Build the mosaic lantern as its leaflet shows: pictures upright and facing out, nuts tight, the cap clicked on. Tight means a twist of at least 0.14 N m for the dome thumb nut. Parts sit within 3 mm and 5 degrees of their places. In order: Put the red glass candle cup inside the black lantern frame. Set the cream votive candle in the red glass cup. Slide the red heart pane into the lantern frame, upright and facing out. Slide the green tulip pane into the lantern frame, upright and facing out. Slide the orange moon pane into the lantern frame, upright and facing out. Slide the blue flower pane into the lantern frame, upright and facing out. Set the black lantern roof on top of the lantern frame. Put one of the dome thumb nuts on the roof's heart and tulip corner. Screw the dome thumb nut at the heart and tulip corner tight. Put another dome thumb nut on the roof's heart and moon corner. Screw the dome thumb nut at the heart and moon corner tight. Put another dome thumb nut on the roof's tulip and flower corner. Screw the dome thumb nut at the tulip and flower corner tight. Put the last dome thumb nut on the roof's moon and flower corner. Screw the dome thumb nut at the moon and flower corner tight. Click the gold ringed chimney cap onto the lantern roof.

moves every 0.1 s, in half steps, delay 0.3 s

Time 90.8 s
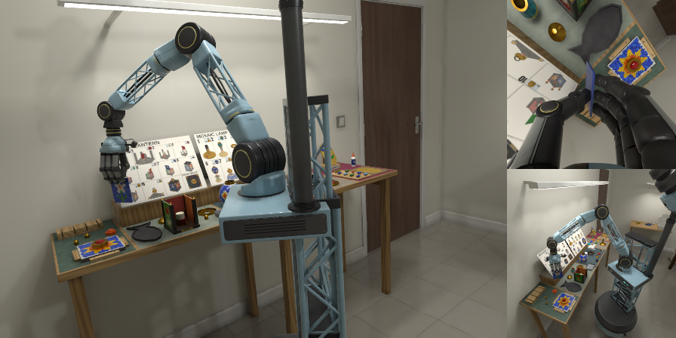C512 R357570594497600491476491403000t500489676i530510678m500510678r470510678e457446571

R619472473497454496500
R619472473495454497500
R617478473495456497500
R613484474495458497500
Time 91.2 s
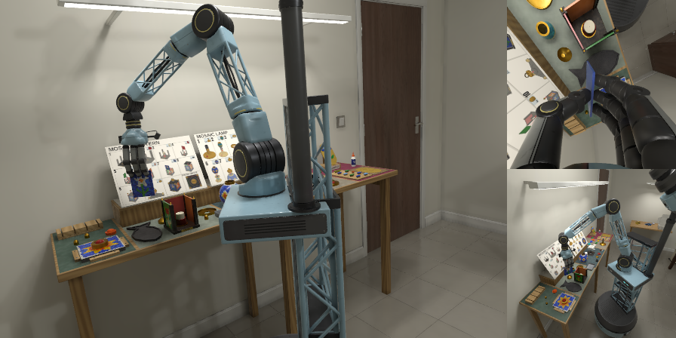C512 R382564588501600490509490401000t500489676i530510678m500510678r470510678e475435560

R605502473496460499500t500523488i500487494r500487495
R592520477496466499500
R559532487497478496500
R526536496497490496500
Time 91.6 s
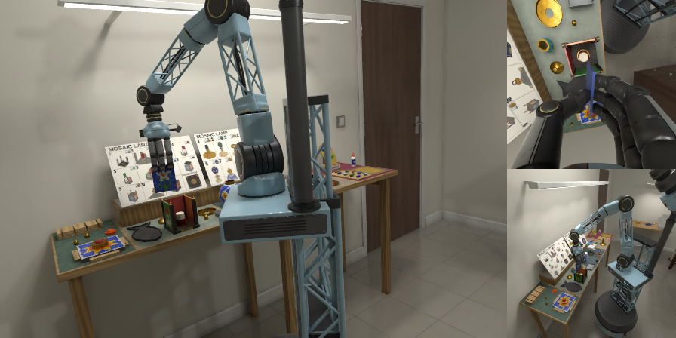C512 R407559582505599489540488409000t500489676i530510678m500510678r470510678e489428540

R506526501
hold
hold
hold
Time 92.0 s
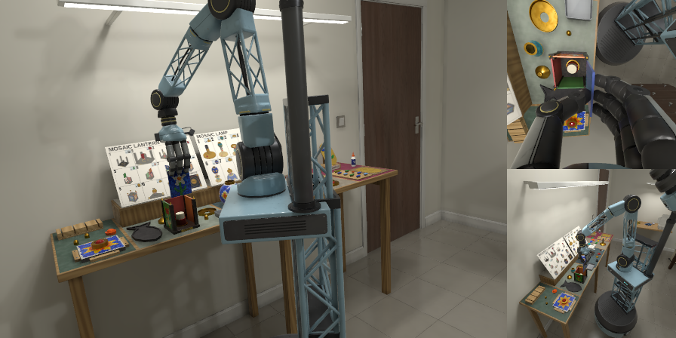C512 R421565578507599488556486418000t500489676i530510678m500510678r470510678e492427533

hold
R500500500
hold
R500502500
